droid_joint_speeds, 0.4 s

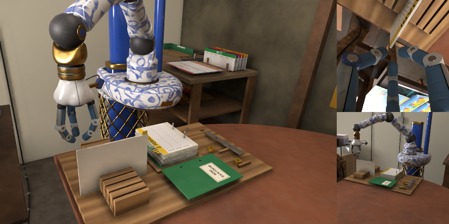R joints 37 47 -11 70 9 63 -49, 482 -394 210, 1 0 -100, 100 1 1, 20, tips 0 -18 147, 16 9 147, -16 9 146. Torso joints 550. Base. Camera 1071 -516 524, -77 51 -39, 53 84 6

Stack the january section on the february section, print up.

[0.00, 0.02, 0.00, -0.01, 0.00, 0.00, 0.00, 0.86, 0.000, 0.000, 0.000, 0.000, 0.000, 0.000, 0.000, 0.000, 0.000, 0.000, 0.000, 0.000, 0.000]
